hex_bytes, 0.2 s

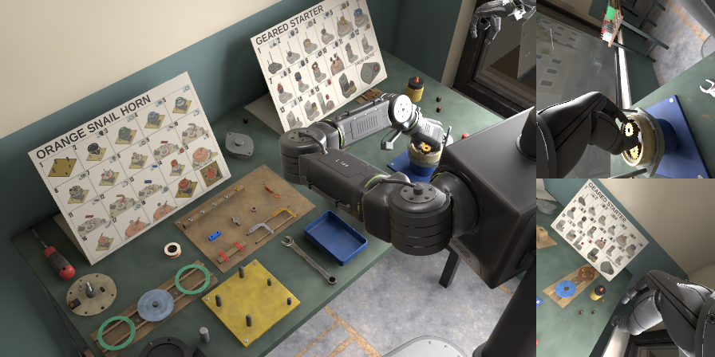R 539 892 1291, 0 100 0, -70 0 71, 13, tips 13 21 105, 13 57 106, 6 36 63, -8 34 55, -18 33 50. L 390 1061 1057, 16 89 42, -95 2 32, 10, tips 13 -24 104, 13 -54 106, 5 -37 54, -8 -35 49, -18 -34 44. Base. Camera 1164, -1 74 67, 100 1 0

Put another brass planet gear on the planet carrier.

800800800800800800D5F800800800800800800800800800800800800800800800816800835800800800FFF800800800800800800800800800800800800800800800800800800
